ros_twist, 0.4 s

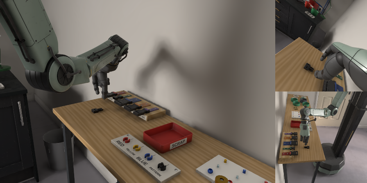R 525 319 88, 1 1 -100, 11 99 1, 28, tips 20 23 149, 20 89 150, 8 52 89, -13 48 79. Camera 9 -523 437, 63 71 -33, 76 -65 3

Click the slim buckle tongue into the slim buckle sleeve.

twist: {linear: {x: -0.014, y: -0.015, z: -0.026}, angular: {x: 0.00, y: 0.00, z: 0.00}}
gripper: {position: 0.028}
thumb: {thumb_x: 0.000, thumb_y: 0.000, thumb_z: 0.000}
index: {index_x: 0.000, index_y: 0.000, index_z: 0.000}
middle: {middle_x: 0.000, middle_y: 0.000, middle_z: 0.000}
ring: {ring_x: 0.000, ring_y: 0.000, ring_z: 0.000}
